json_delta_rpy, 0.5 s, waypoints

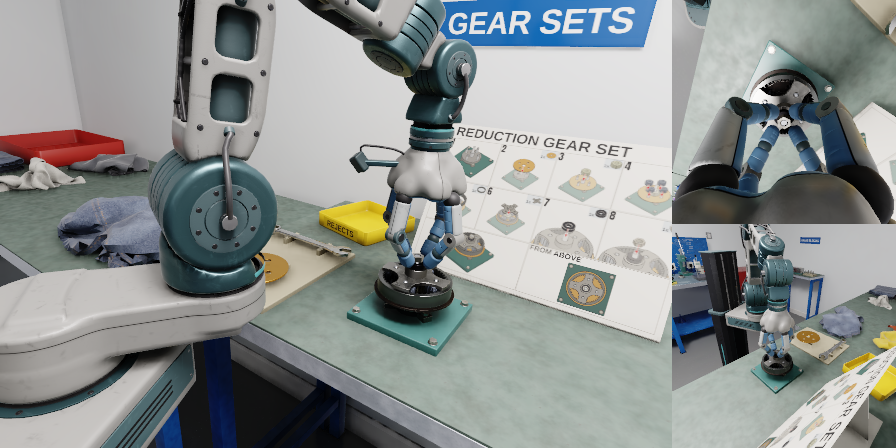R 347 -369 110, 0 0 -100, 79 -61 0, 26, tips 0 -22 157, 23 0 158, 0 22 157, -23 0 158. Base. Camera -241 -349 371, 92 17 -36, 20 -98 4

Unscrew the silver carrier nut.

{"arm": {"position": {"x": -0.8, "y": 0.4, "z": -0.2}, "rotation": {"roll": 0.0, "pitch": 0.0, "yaw": -63.4}, "thumb": {"thumb_x": 0.0, "thumb_y": -0.2, "thumb_z": 0.1}, "index": {"index_x": 0.3, "index_y": 0.0, "index_z": 0.2}, "middle": {"middle_x": 0.0, "middle_y": -0.2, "middle_z": 0.1}, "ring": {"ring_x": 0.7, "ring_y": 0.0, "ring_z": 0.0}}}
